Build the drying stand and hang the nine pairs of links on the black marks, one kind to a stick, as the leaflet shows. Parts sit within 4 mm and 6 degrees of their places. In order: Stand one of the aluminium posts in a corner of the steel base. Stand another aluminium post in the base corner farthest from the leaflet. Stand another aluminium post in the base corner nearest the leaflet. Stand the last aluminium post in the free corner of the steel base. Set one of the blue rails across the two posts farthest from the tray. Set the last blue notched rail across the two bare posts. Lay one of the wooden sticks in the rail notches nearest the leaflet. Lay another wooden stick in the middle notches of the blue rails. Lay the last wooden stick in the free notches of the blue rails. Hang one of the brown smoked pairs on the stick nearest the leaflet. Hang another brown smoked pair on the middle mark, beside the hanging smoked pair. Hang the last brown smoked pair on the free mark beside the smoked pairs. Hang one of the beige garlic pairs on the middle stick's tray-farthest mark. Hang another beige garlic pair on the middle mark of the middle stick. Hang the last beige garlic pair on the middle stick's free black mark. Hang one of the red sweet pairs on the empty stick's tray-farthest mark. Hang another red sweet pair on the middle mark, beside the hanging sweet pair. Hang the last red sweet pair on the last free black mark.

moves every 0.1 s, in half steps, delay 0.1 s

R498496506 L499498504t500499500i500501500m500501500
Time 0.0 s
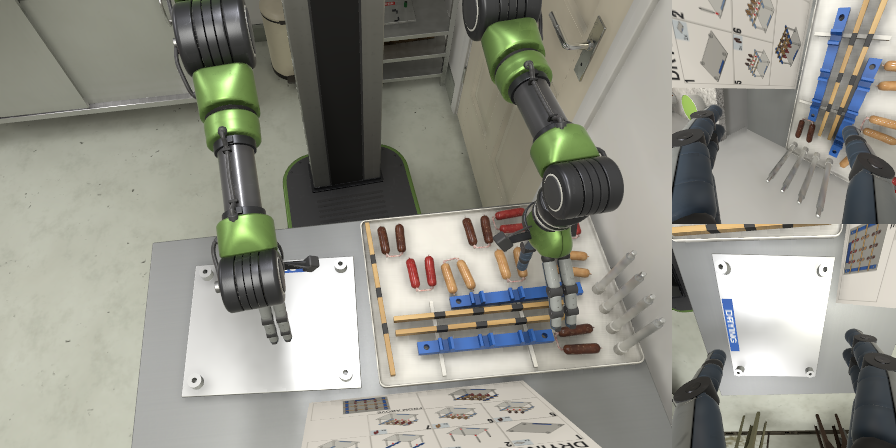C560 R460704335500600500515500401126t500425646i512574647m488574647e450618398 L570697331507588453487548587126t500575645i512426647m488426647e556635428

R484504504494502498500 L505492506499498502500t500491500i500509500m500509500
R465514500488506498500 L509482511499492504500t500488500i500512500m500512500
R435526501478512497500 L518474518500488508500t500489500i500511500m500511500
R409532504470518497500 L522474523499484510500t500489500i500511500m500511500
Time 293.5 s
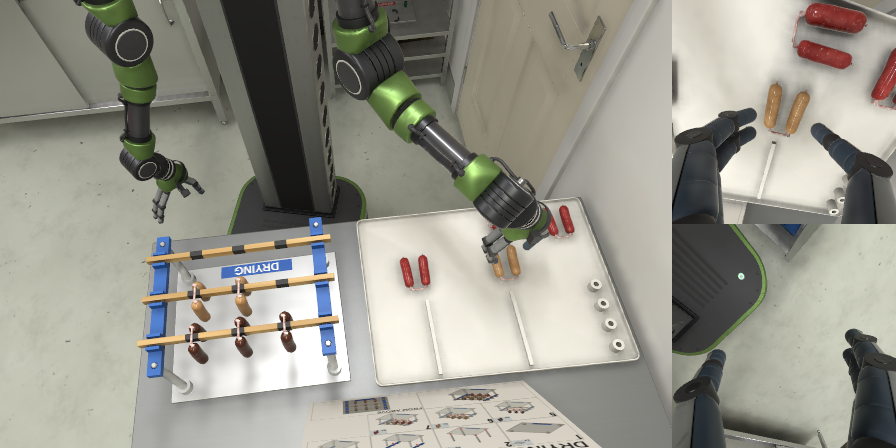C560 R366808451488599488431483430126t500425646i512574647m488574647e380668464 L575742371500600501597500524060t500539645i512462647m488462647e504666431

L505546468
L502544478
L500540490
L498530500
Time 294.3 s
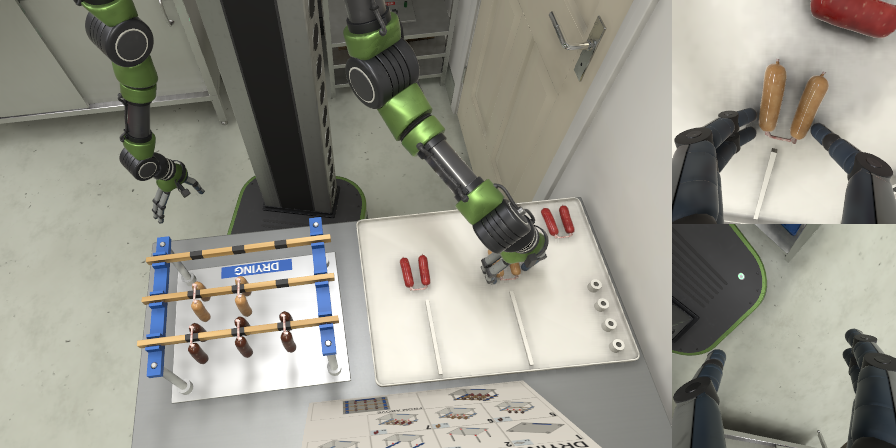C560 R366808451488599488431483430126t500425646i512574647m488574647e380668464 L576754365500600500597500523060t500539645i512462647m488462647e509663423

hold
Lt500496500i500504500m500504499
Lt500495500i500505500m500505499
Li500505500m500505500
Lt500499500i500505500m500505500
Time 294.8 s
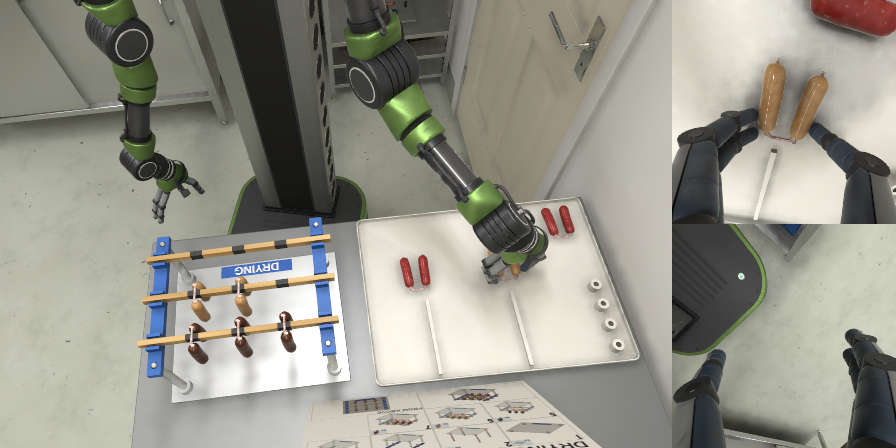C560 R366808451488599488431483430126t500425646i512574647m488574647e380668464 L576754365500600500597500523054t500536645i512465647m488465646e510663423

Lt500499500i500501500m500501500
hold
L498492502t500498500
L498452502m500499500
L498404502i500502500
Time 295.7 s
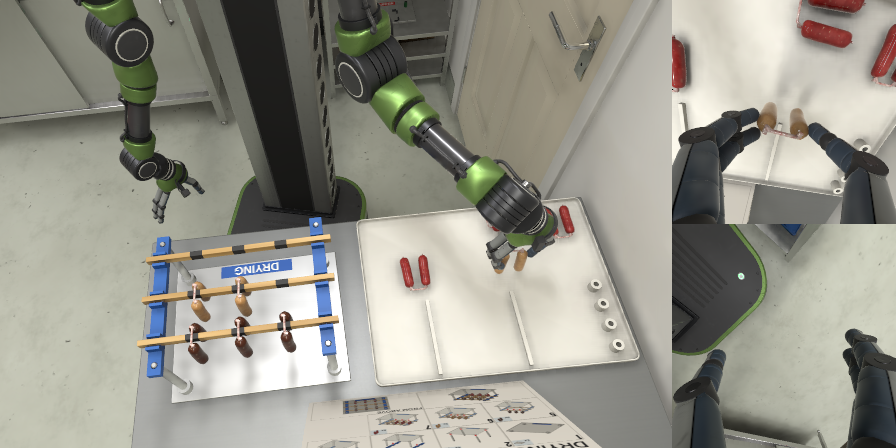C560 R366808451488599488431483430126t500425646i512574647m488574647e380668464 L574733365500600500598500520052t500535645i512465647m488467646e505665428

L384404483498540500500
L372416479498546502500t500498500i500502500
L366424479498552502500
L361428477496556502500
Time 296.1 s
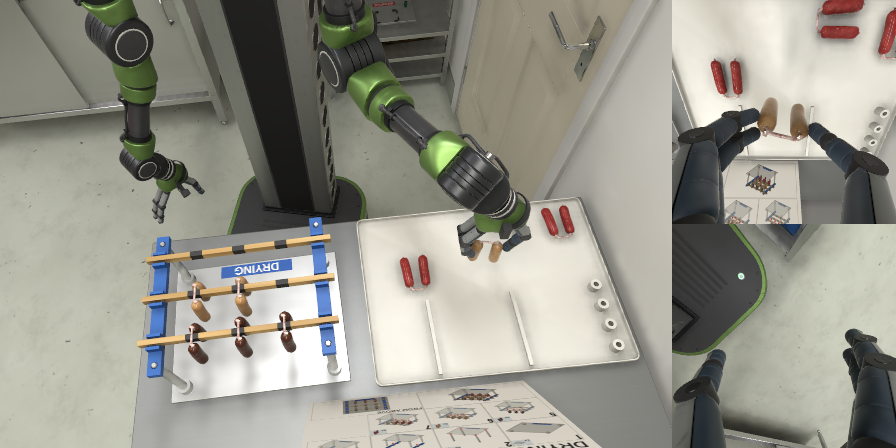C560 R366808451488599488431483430126t500425646i512574647m488574647e380668464 L555716361500600498600499497052t500535646i512465647m488467646e496668437

L359434477496560504500
L359438477496562504500
L359442477496562504500
L357442475496564504500
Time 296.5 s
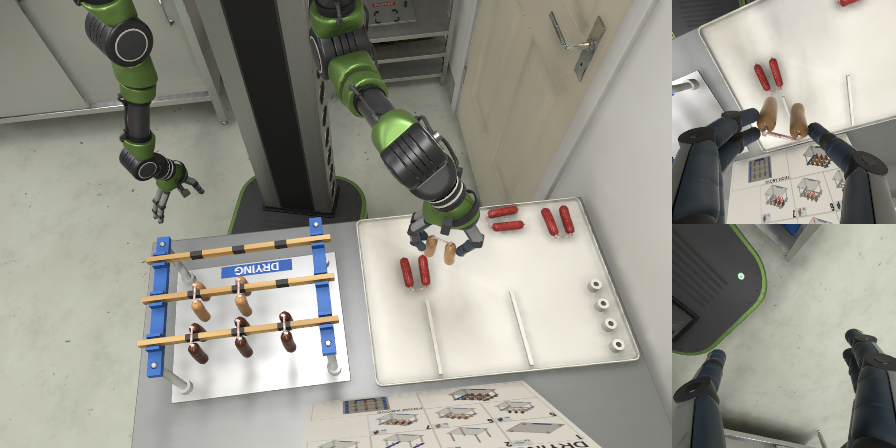C560 R366808451488599488431483430126t500425646i512574647m488574647e380668464 L531705357499600496593500462052t500535646i512465647m488467646e491668445

L355446475496564506500
L355448473498564506500
L353452475498562506500
L353456473498560504500
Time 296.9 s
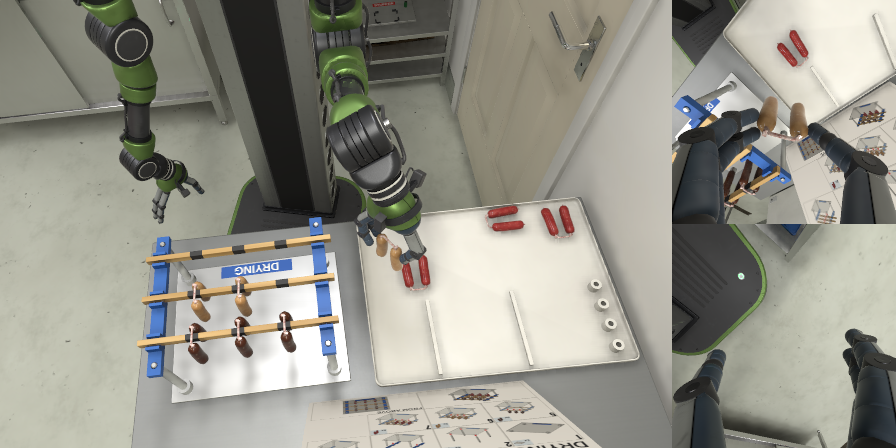C560 R366808451488599488431483430126t500425646i512574647m488574647e380668464 L506696352495600496573501431052t500535646i512465647m488467646e490668448

L351460473498556506500
L353464473498552506500
L361472475498546506500
L373482477498540504500
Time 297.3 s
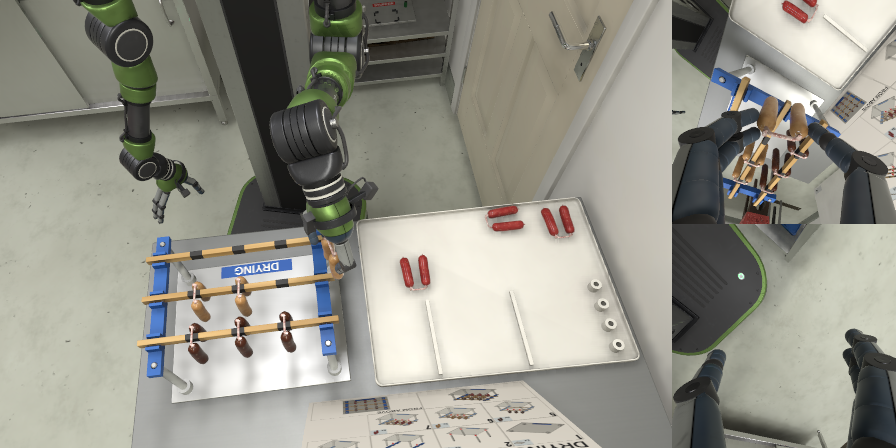C560 R366808451488599488431483430126t500425646i512574647m488574647e380668464 L484690348493600497550501413052t500535646i512465647m488467646e490668443

L392496482500530504500
L412506486500524504500
L440518491500516504500
L464522495500512502500
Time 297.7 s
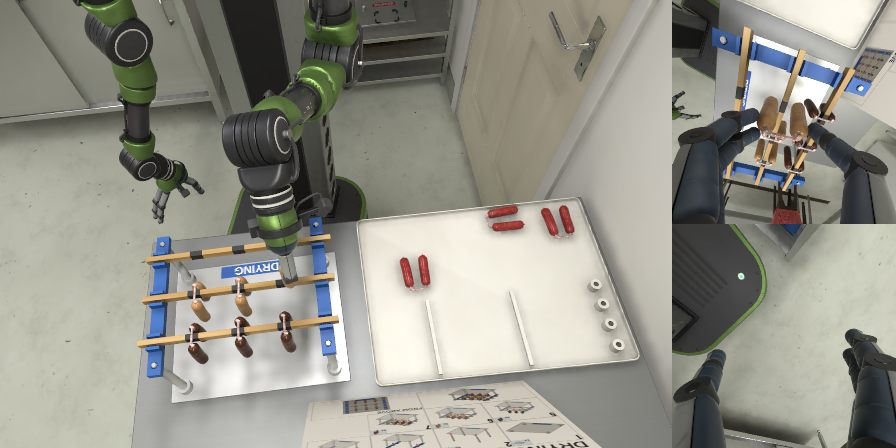C560 R366808451488599488431483430126t500425646i512574647m488574647e380668464 L465688344491600498531501405052t500535646i512465647m488467646e487668437

L484518498
hold
hold
L500500502
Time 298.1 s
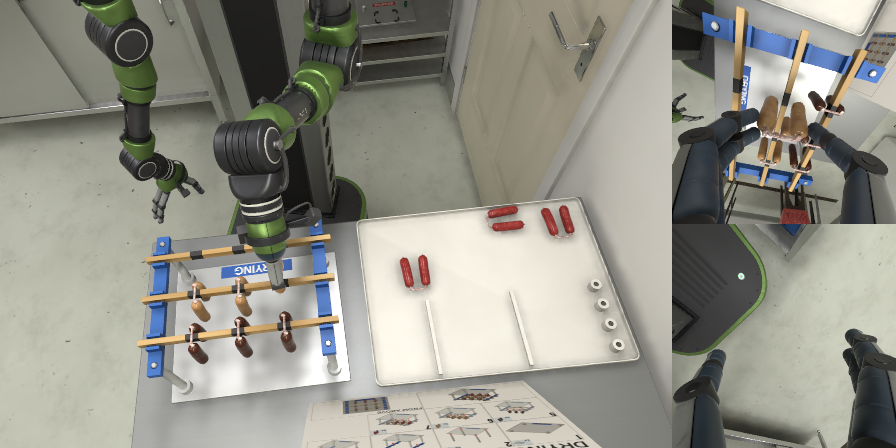C560 R366808451488599488431483430126t500425646i512574647m488574647e380668464 L460691343490599499526502404052t500535646i512465647m488467646e487668437

hold
hold
hold
hold
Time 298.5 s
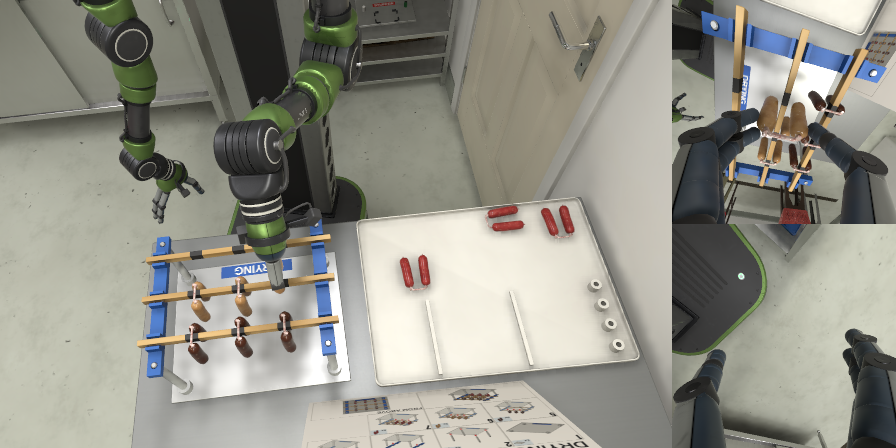C560 R366808451488599488431483430126t500425646i512574647m488574647e380668464 L460692343490599499526502404052t500535646i512465647m488467646e487668437

hold
L506516500500500502500
L508536498502502504500
L508558500
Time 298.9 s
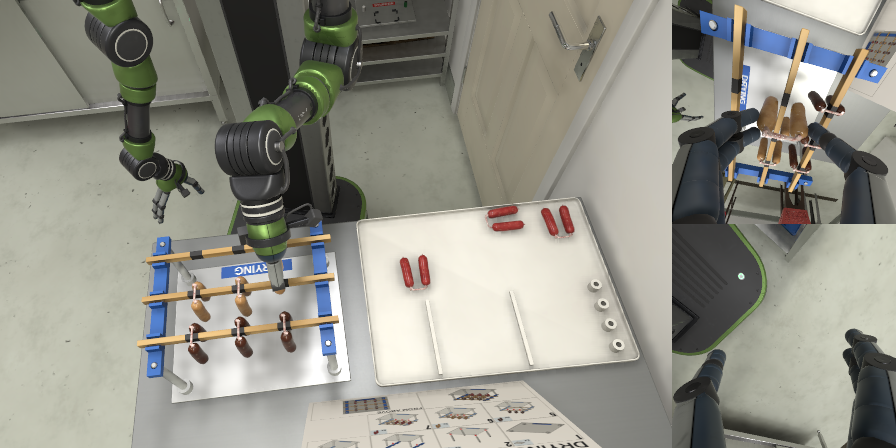C560 R366808451488599488431483430126t500425646i512574647m488574647e380668464 L460693343489599499526502404052t500535646i512465647m488467646e487668437

L504570500
L502570502500500502500
L502564502
L502550502
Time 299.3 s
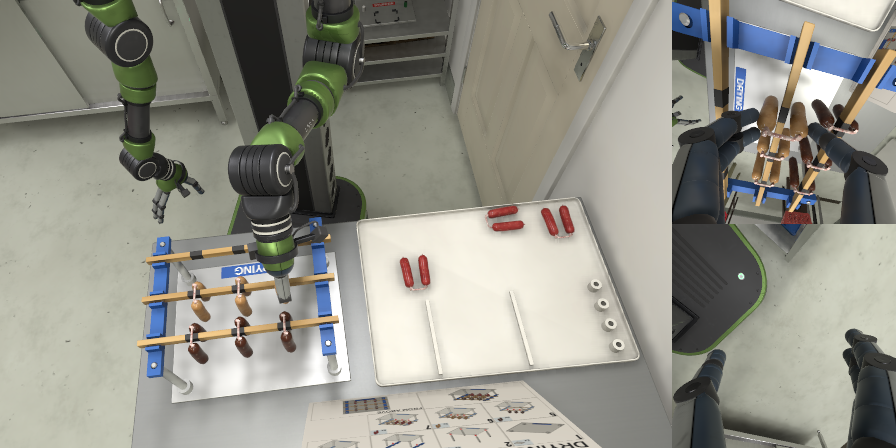C560 R366808451488599488431483430126t500425646i512574647m488574647e380668464 L461705343488599501525504403052t500535646i512465647m488467646e488668439

L502540502
L500526502
L500518502
L500510502
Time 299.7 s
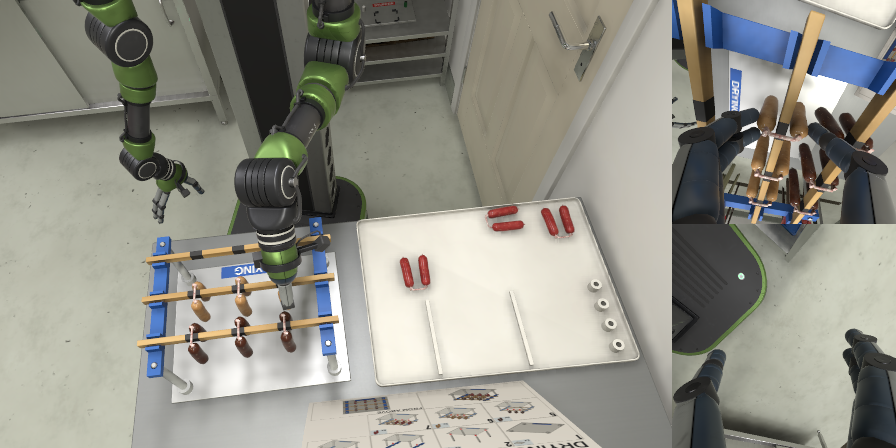C560 R366808451488599488431483430126t500425646i512574647m488574647e380668464 L461711343488599501525504403052t500535646i512465647m488467646e489668441

hold
hold
hold
hold
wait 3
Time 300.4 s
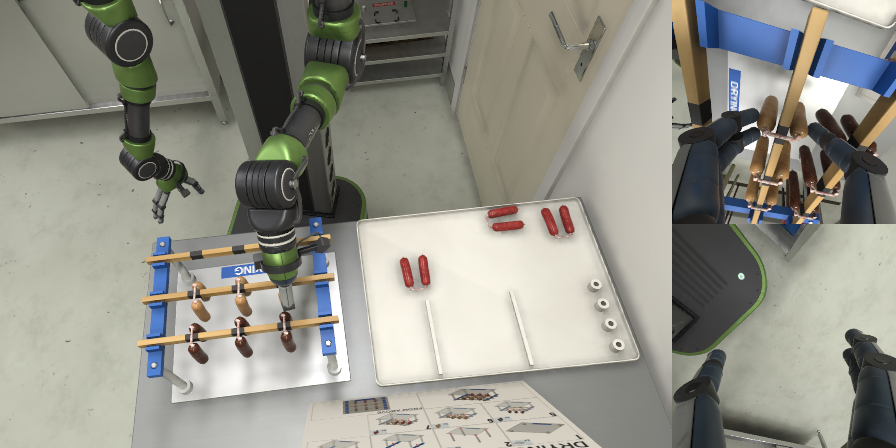C560 R366808451488599488431483430126t500425646i512574647m488574647e380668464 L461713343488599500525504403052t500535646i512465647m488467646e489668441

hold
Lt500499500i500501500
Lt500499500i500501500
Lt500502500i500498500m500498500
Lt500503500i500497500m500497500
Lt500504500i500496500m500496500
Li500498500
Lt500502500
hold
L500486502m500499500
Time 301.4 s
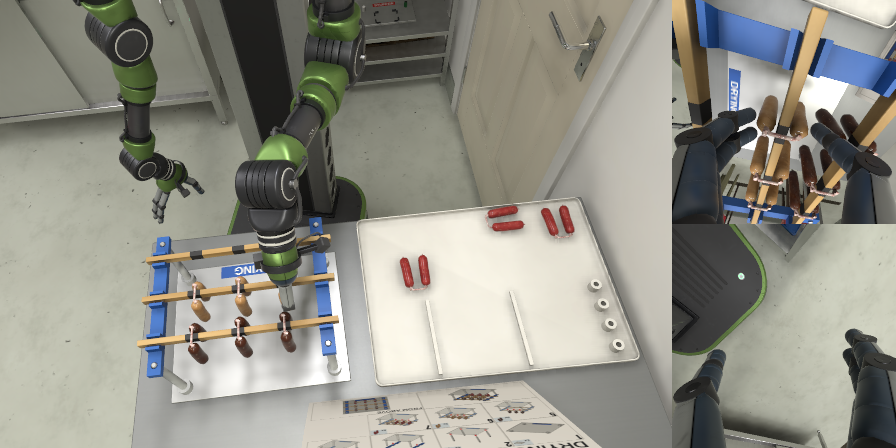C560 R366808451488599488431483430126t500425646i512574647m488574647e380668464 L461712343488599500525503403060t500539646i512462647m488463646e489668441

L500464502
L516442508500492500500
L542432517500478498500
L579442532500460498500
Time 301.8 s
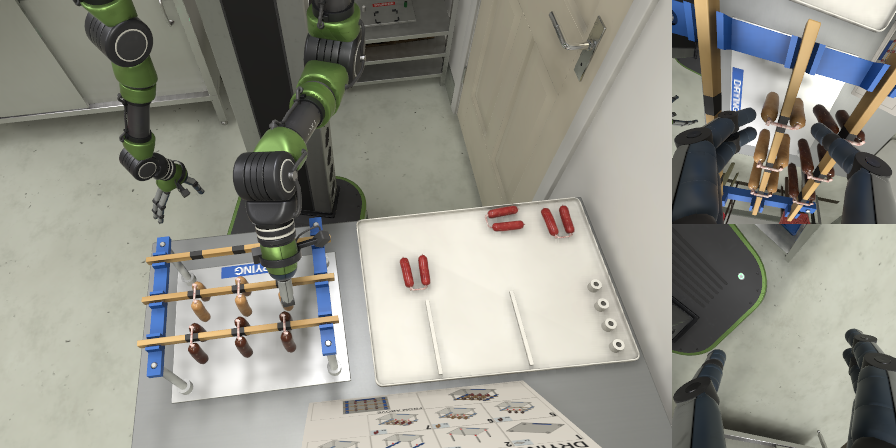C560 R366808451488599488431483430126t500425646i512574647m488574647e380668464 L462706343488599500528503404060t500539646i512462647m488462646e489668441

L611466546500440498500
L631492553502426498500
L637510553502420496500
L631520551502416496500
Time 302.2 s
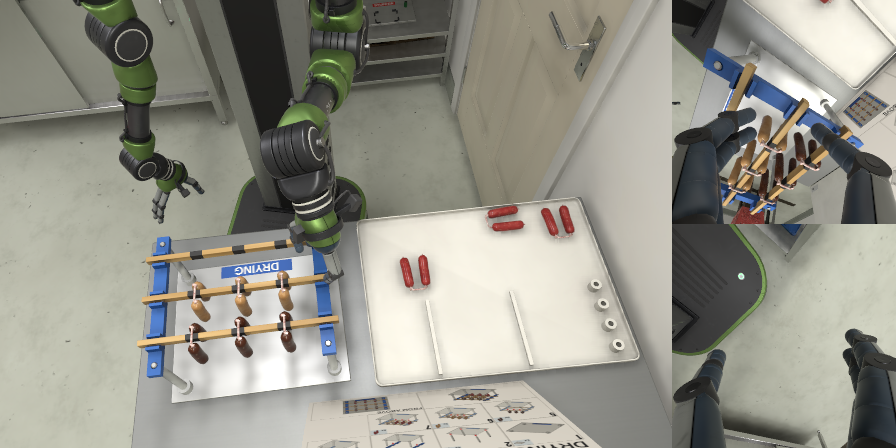C560 R366808451488599488431483430126t500425646i512574647m488574647e380668464 L481701350489599496559503420060t500539646i512462647m488462646e490668448

L623524547504414494500
L617526545504414494500
L611528544504414496500
L609530544504414496500
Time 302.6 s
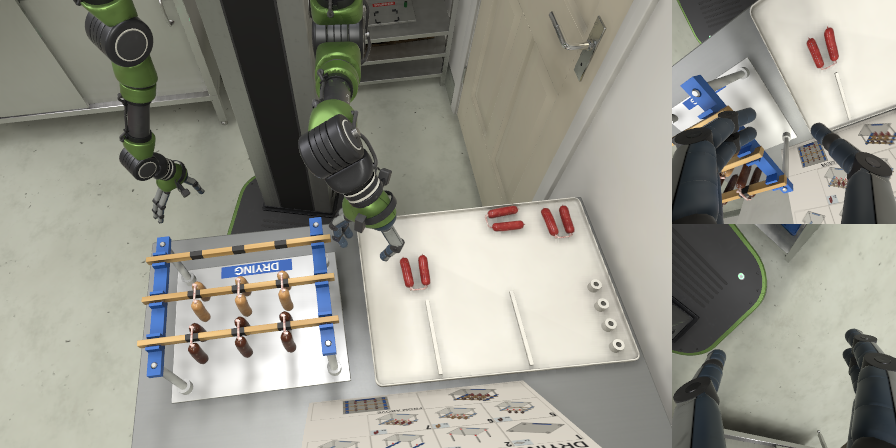C560 R366808451488599488430483430126t500425646i512574647m488574647e380668464 L502705358494600493591503458060t500539646i512462647m488462646e490668453

L607530542504414496500
L605530540504414496500
L605532540504414498500
L603534540504414498500
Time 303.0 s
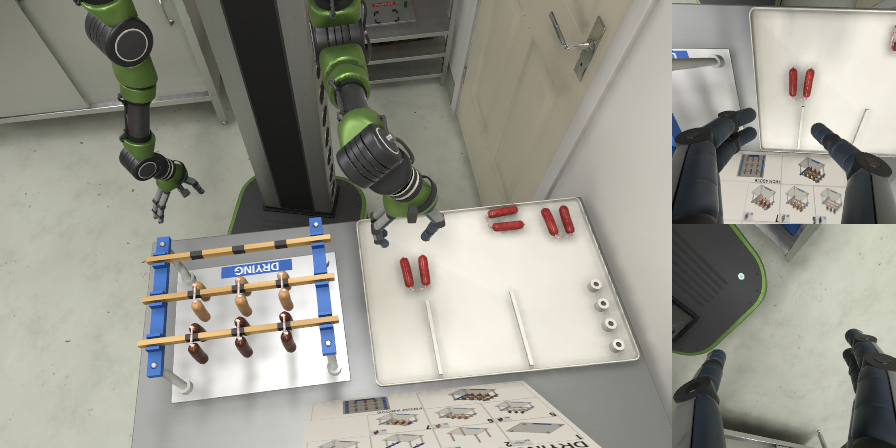C560 R366808451488599488431483430126t500425646i512574647m488574647e380668464 L520710365498600493600503508060t500539646i512462647m488462646e489668452

L603536540506414498500
L603536538506414500500
L605538540506414500500
L607540542504414500500
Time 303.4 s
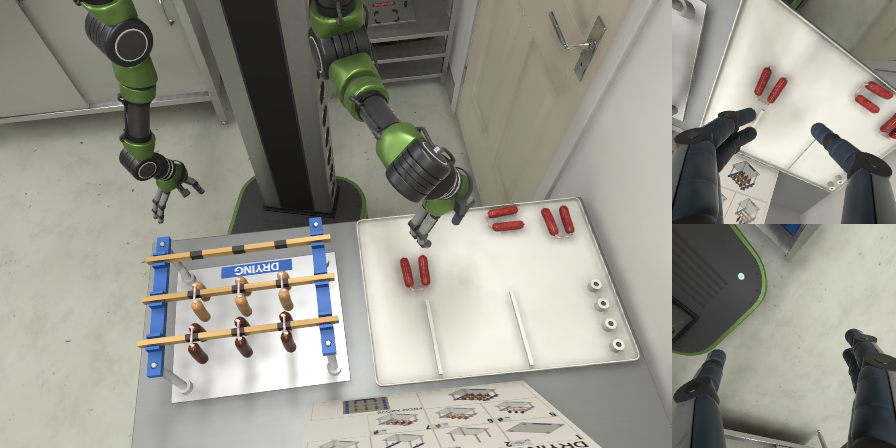C560 R366808451488599488431483430126t500425646i512574647m488574647e380668464 L538716372501600495583502556060t500539646i512462647m488462646e491668445

L609544542502414500500
L615548544500416500500
L621554545500416500500
L621558545500420500500
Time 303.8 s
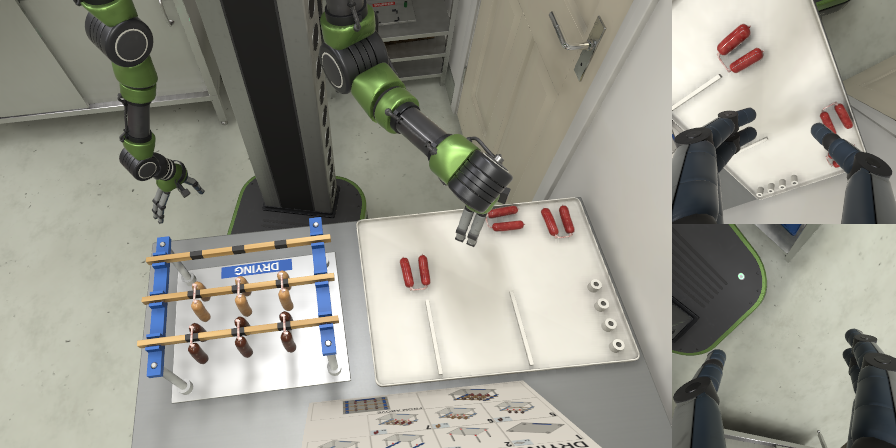C560 R366808451488599488431483430126t500425646i512574647m488574647e380668464 L557724379502600497545502589060t500539646i512462647m488462646e497667436

L613560544504424502500
L597558538504436504500
L577556532504448504500
L553550525502462502500
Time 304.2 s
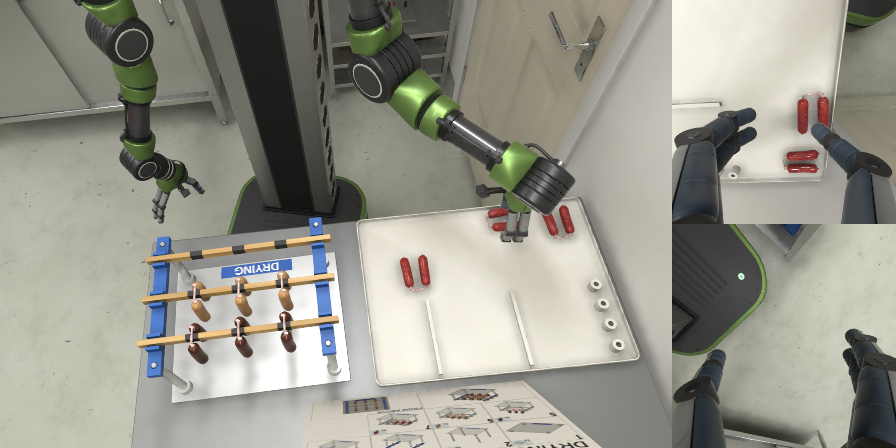C560 R366808451488599488431483430126t500425646i512574647m488574647e380668464 L576735385501600499503501600060t500539646i512462647m488462646e511664427

L532542517500474500500
L516528510500486500500
hold
L500504502
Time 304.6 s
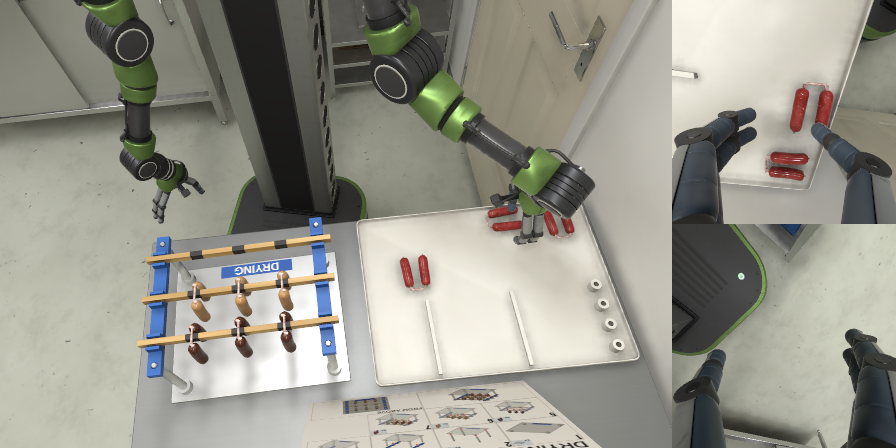C560 R366808451488599488431483430126t500425646i512574647m488574647e380668464 L582742388500600500487500599060t500539646i512462647m488462646e520660423

hold
hold
L500498502
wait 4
L498518504
L496538504500498498500
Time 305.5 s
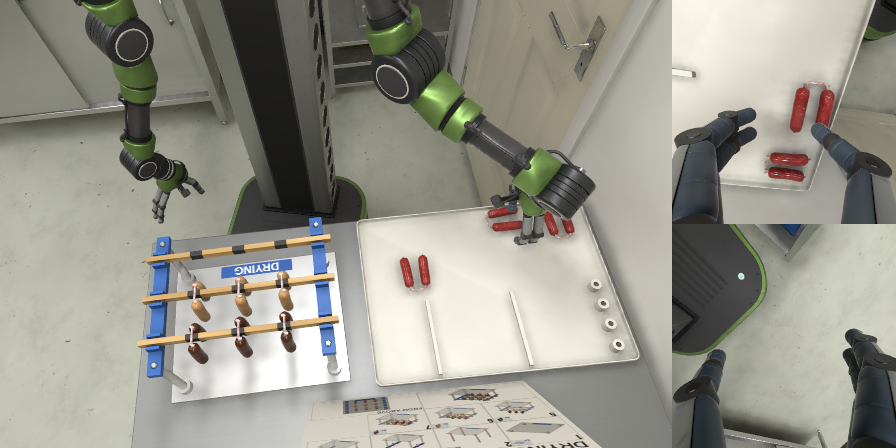C560 R366808451488599488431483430126t500425646i512574647m488574647e380668464 L582742388500600500487500599060t500539646i512462647m488462646e520660422

L496548504
L496546504
L498536502
L498526502
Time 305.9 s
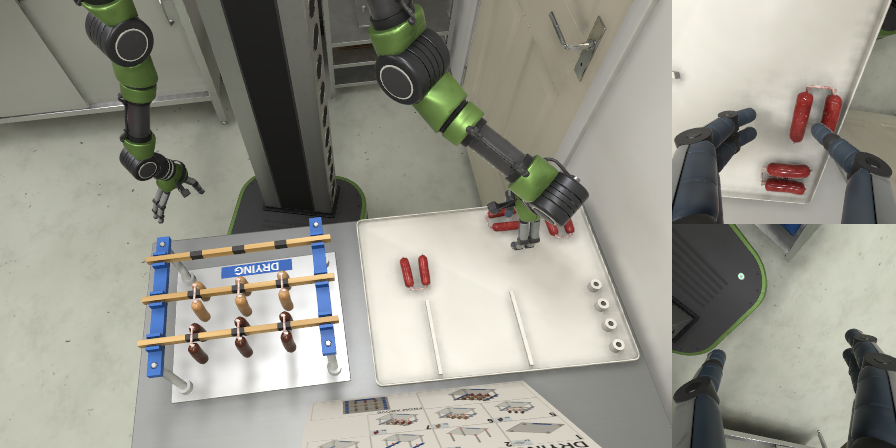C560 R366808451488599488431483430126t500425646i512574647m488574647e380668464 L582750388501600500487500599060t500539646i512462647m488462646e522659420

L500514494
L500504488
L502500482
L502498480
